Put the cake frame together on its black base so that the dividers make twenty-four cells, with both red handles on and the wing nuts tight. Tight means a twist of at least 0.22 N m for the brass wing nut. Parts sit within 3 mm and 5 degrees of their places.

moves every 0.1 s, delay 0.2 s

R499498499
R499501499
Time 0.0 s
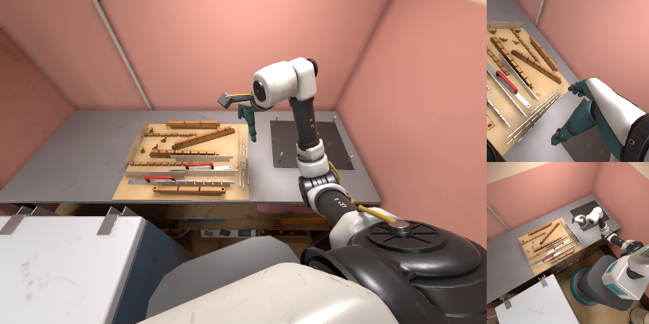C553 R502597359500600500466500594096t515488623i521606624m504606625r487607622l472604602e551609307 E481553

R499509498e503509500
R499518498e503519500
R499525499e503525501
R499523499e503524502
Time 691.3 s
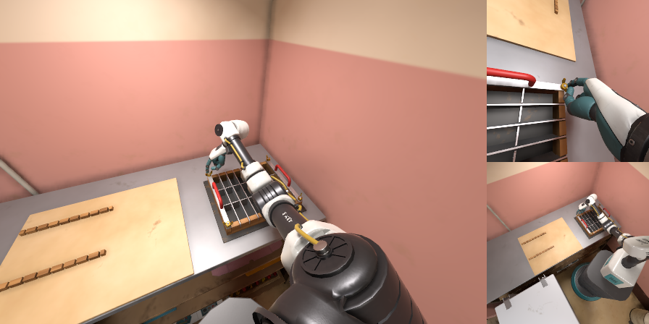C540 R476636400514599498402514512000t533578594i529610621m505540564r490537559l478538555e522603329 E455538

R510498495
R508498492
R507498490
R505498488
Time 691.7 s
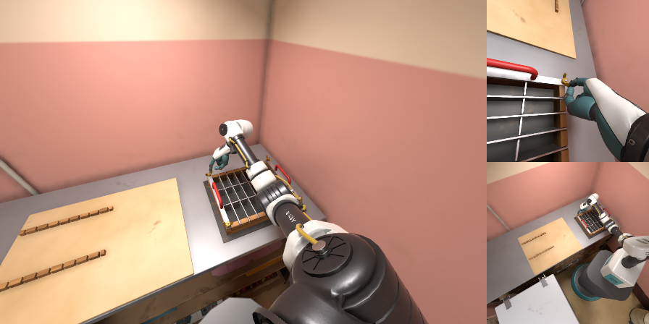C540 R480636400514599499402514512000t533578594i528611621m505540564r490537559l478538555e526603329 E455538

R502498487i501497501
R499499487i502496502
R496498488
R493499489
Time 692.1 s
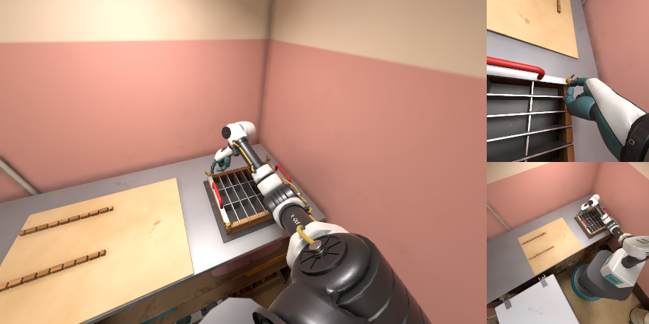C540 R481636396514599499402514512000t533578594i527612621m505540564r490537559l478538555e531605327 E455538

R490499491i504500500
R488499494i504500500
R488498497
R488498500i503503498
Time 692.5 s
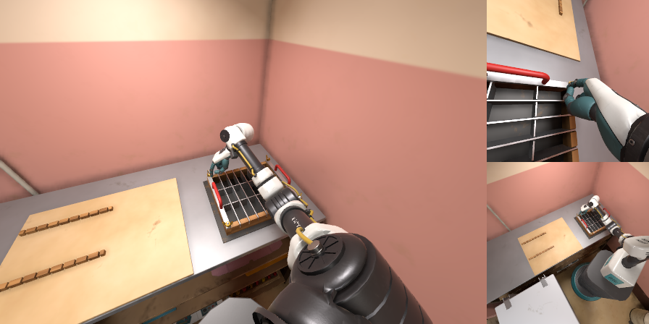C540 R479636393514599499402514512000t533578594i528606623m505540564r490537559l478538555e531607326 E455538

R489498503i502505498
R490499505i501508497
R492498508i501509497
R495498510i498507498
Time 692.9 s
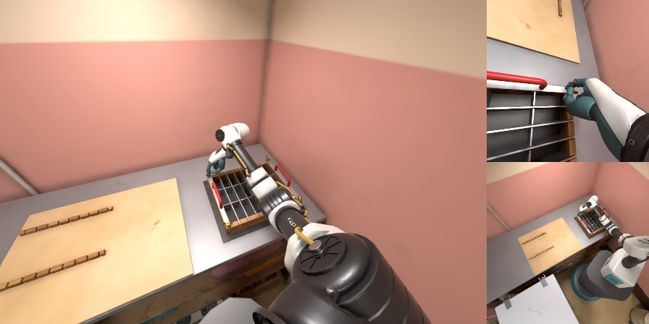C540 R475636394514599498402514512000t533578594i531602624m505540564r490537559l478538555e526607326 E455538

R498498511i496507497
R502498510
R506498509i497504498
R508498507i496502499
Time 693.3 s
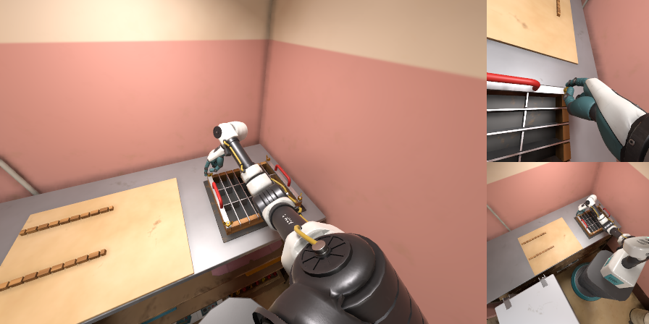C540 R474636398514599498402514511000t533578594i533610621m505540564r490537559l478538555e522605328 E455538

R510498504i496501500
R511498501i496500500
R512498498i496498501
R511498495i497496502
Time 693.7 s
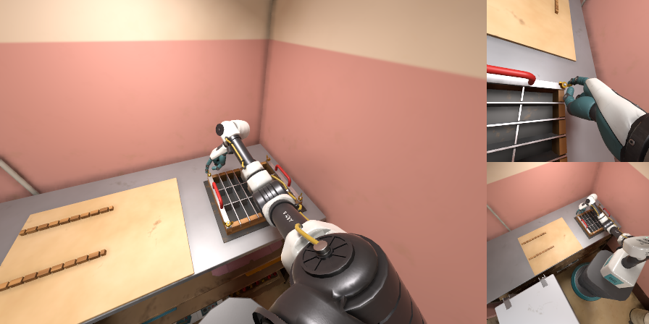C540 R477637400514599498402514511000t533578594i530616618m505540564r490537559l478538555e523603329 E455538

R509498493i498495503
R507498491i500494503
R505498489i500493503
R502499487i501492503
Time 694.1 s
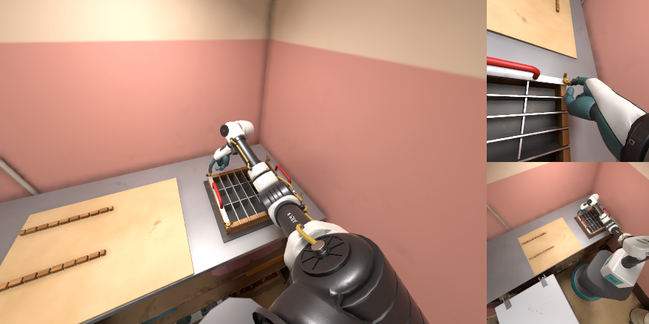C540 R480637399514599499402514512000t533578594i526617618m505540564r490537559l478538555e527604329 E455538

R499499486i501492503
R496499487i504492503
R493499489i503493503
R490499491i504495502
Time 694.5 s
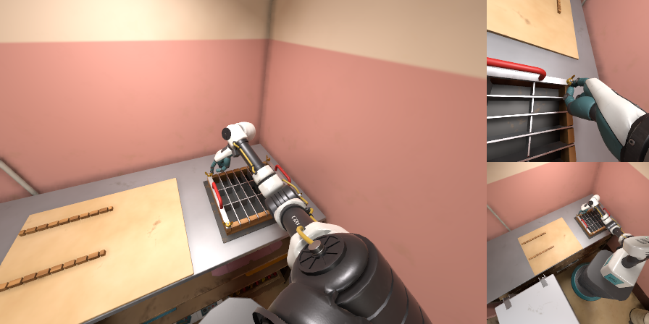C540 R481637395514599499402514512000t533578594i524611621m505540564r490537559l478538555e532606327 E455538

R489499494i504498501
R488499497i505499500
R488499500i505500500
R489499503i505502500
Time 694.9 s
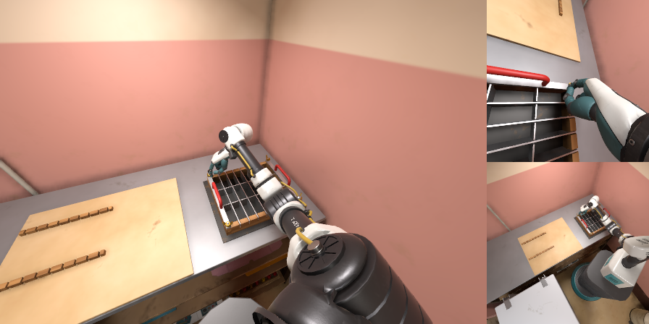C540 R478636393514599499402514512000t533578594i526602624m505540564r490537559l478538555e530608326 E455538

R490500505i504506499
R493499508i502509497
R495499509i502513496
R497499510i499515496
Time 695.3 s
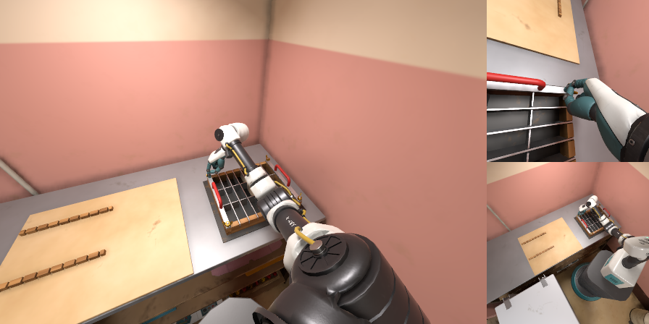C540 R475636395514599498402514512000t533578594i532595626m505540564r490537559l478538555e524607327 E455538

Ri497518495
Ri494516495
Ri492511496
R499498501i493507497
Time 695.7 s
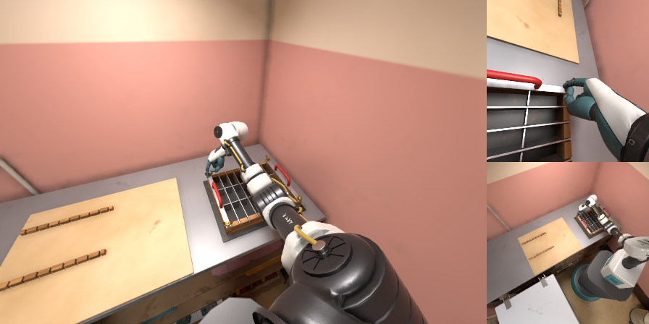C539 R474637397514599498401514510000t533578594i539605622m505540564r490537559l478538555e522605329 E455538

Ri494505498
R500498500i493504498
R503498502i494502499
R505498505i495500500
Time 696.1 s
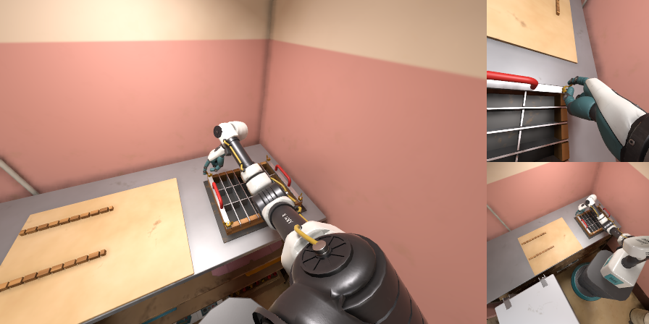C540 R474637398514599498402514511000t533578594i531617618m505540564r490537559l478538555e522604328 E455538

R507498506i497496502
R508498504i498494503
R509498500i500494503
R510498497i504493503
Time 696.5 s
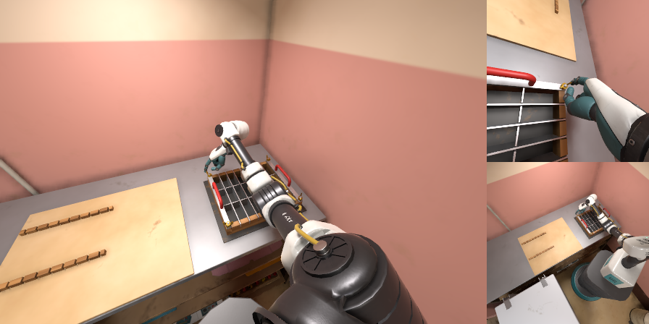C540 R476637400514599498402514512000t533578594i524619617m505540564r490537559l478538555e522603329 E455538

R509497495
R508497493
R507498491i501499501
R505498490
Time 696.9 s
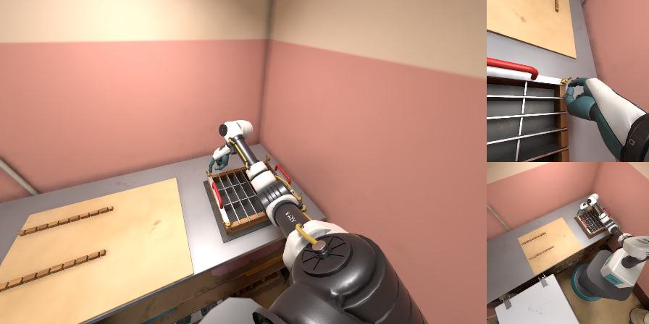C540 R479637400514599499402514512000t533578594i527611621m505540564r490537559l478538555e526603329 E455538

R501499489
R499499490
R499498494
hold
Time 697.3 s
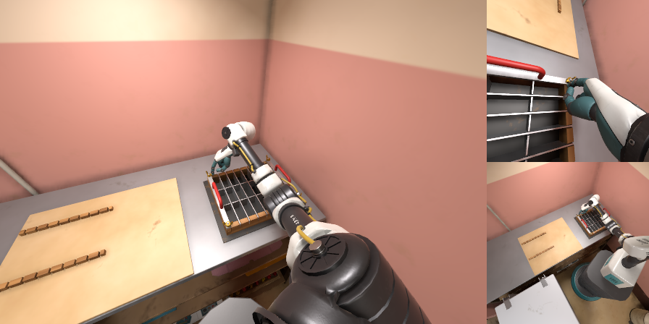C540 R481637397514599499402514512000t533578594i528610622m505540564r490537559l478538555e530605328 E455538

Ri502500499
hold
Ri503501499
R498498495i503500500
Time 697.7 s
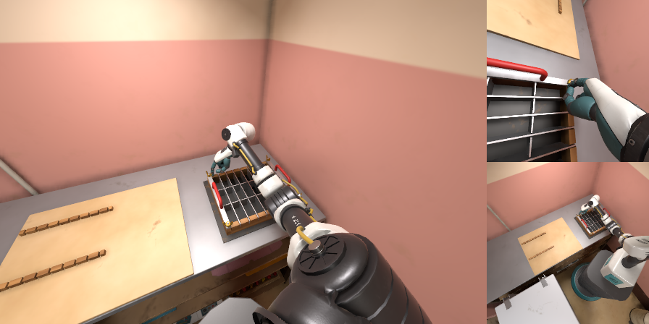C540 R481637396514599498402514512000t533578594i527609621m505540564r490537559l478538555e531606327 E455538

R496498492i503501500
R493498491
R492498491i504501500
R490498493i504503499
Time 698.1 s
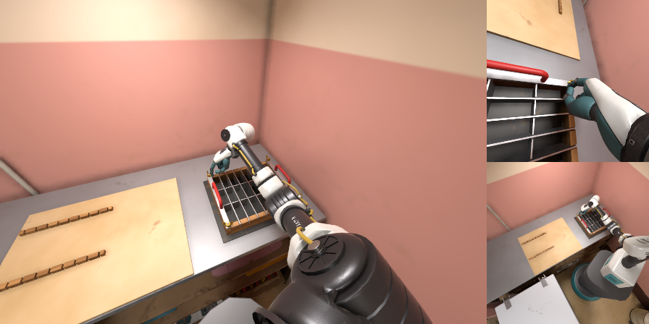C540 R480637394514599499402514512000t533578594i527608622m505540564r490537559l478538555e531607326 E455538

R489498496i503504499
R488498500
R489498503i501505498
R490498505i500505498
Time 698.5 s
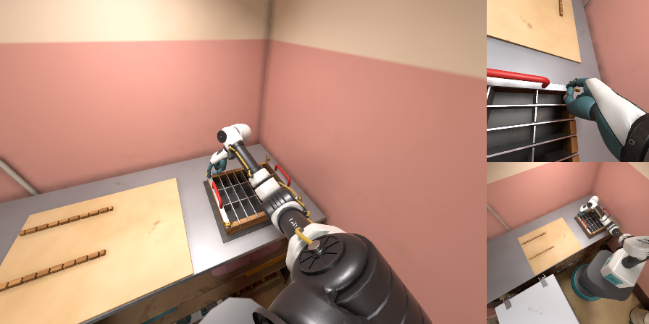C540 R477637393514599498402514512000t533578594i530606623m505540564r490537559l478538555e529608326 E455538

R493498507
R496498508i499506497
R499498509
R500498507i498505498
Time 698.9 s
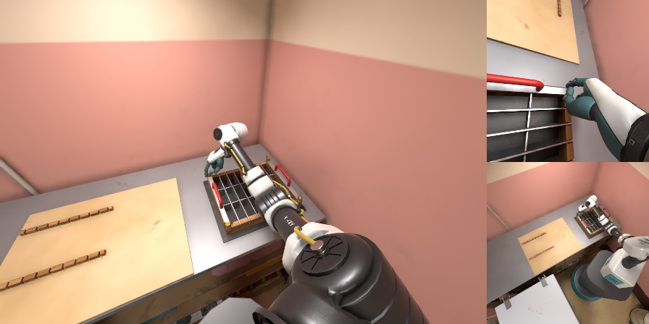C540 R474637396514599498402514511000t533578594i532608622m505540564r490537559l478538555e524606327 E455538

R500497504
Ri497502500
Ri496500500
R501498499i496499501
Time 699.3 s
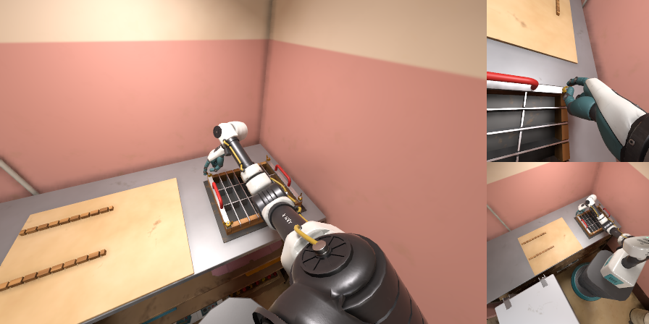C540 R474637398514599498402514511000t533578594i532614619m505540564r490537559l478538555e522605328 E455538

R502498500i496498501
R503498503i497497501
R505498505i498496502
R508498505i498495502
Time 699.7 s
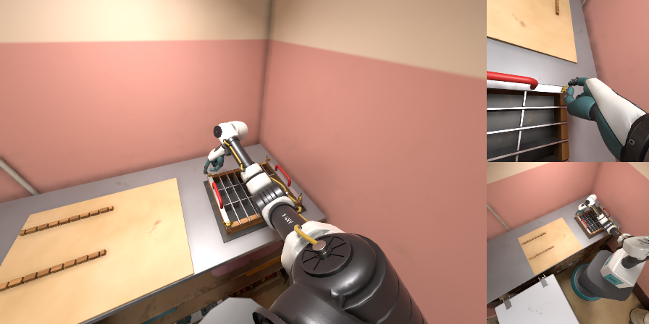C540 R474637398514599498402514511000t533578594i528616619m505540564r490537559l478538555e522604328 E455538

R509498504i499494502
R510498501i499493502
R510498498i500493502
R510498495
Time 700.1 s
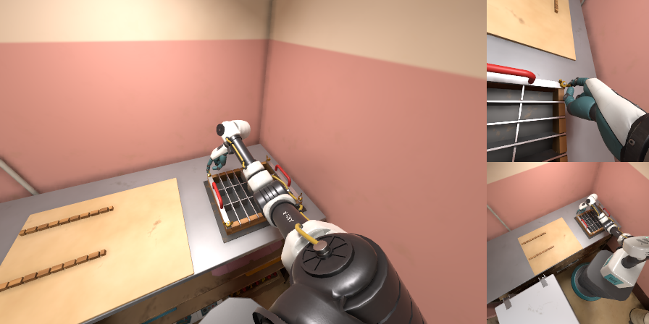C540 R478637401514599498402514511000t533578594i528612620m505540564r490537559l478538555e523603329 E455538

R509498493i500494502
R508499491
R506498489
R504498487i502493503
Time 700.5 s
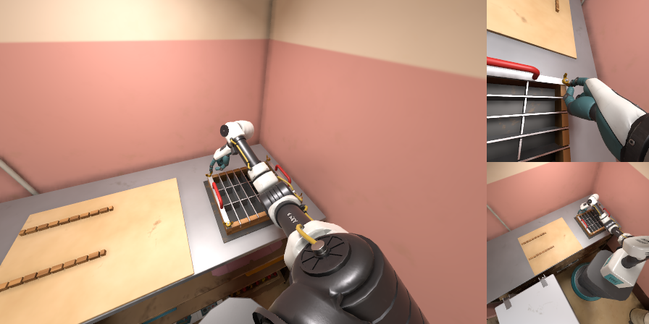C540 R480637399514599499402514512000t533578594i527612620m505540564r490537559l478538555e527604329 E455538

R501499487i502493503
hold
R500499492i505491504
Ri506492503
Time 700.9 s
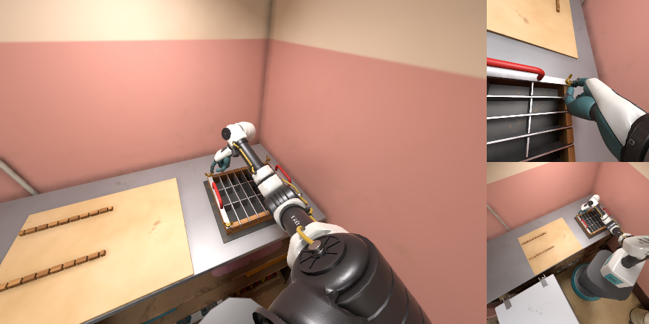C540 R481637396514599499402514513000t533578594i523612620m505540564r490537559l478538555e531606327 E455538

Ri506493503
Ri507493502
R499499493i508494502
R497499490i509494502
